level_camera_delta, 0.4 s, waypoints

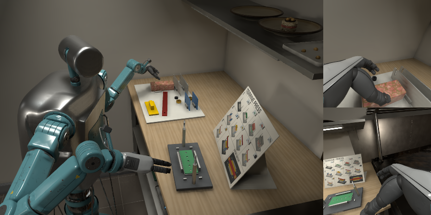R -38 623 736, 29 65 71, 93 0 -37, 96, tips 15 -12 123, 24 105 124, 6 106 125. L -30 782 1792, 74 66 11, 15 0 -99, 72, tips 15 -4 124, 24 -90 125, 6 -91 125. Base. Camera 893, 0 50 87, 100 0 0

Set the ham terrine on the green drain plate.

Rt500500500i500500500m500500500 L528568503500500501501t500500500i500500500m500500500 B500500500
